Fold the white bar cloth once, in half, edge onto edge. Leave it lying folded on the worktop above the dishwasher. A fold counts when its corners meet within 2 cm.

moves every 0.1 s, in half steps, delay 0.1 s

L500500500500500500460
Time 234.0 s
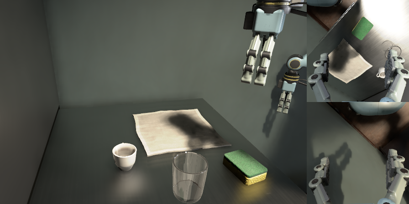C524 R659620508501600500447500415104e723532472 L557539375500600500448500415104e615483321

L498500512500504500460
L493502531500512500460
L486506557500520502460
L480510580499526506460
L478510596500528510470
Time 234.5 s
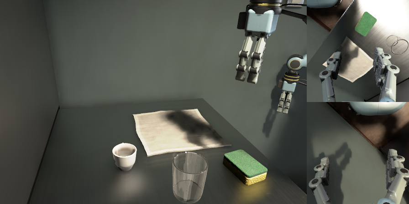C524 R659620508501600500447500415104e723532472 L555540383500600501439500421059e615494329

L479510600500528512500
L479510600500530512500
L479510598500530512500
L477510598500530510500
L477510598501528506500
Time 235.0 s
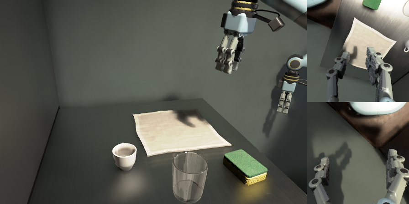C524 R659620508501600500447500415104e723532472 L549543411491600502419494441036e614518367

L475510599500528500500
L475510599497530495500
L475510599495530493500
L475512599495528491500
L479510586495526491500
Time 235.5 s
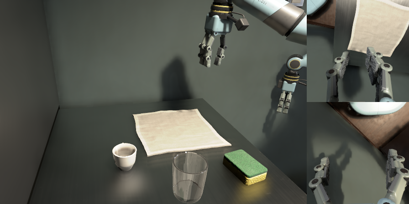C524 R659620508501600500447500415104e723532472 L544546435496600502407497462036e611517393

L483506566497522493500
L489504539498516498500
L495502515
hold
hold
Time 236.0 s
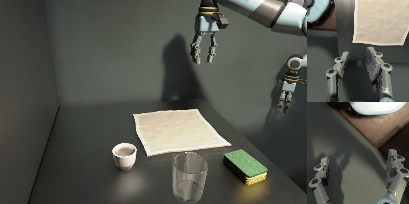C524 R659620508501600500447500415104e723532472 L541547447500600500403500476036e607511408

hold
R500502500 L500502500
R500510500e500512500 L500512500e498512500
R502524500e500526500 L500524498e498524500
R502536500e502538500 L500536498e498538500
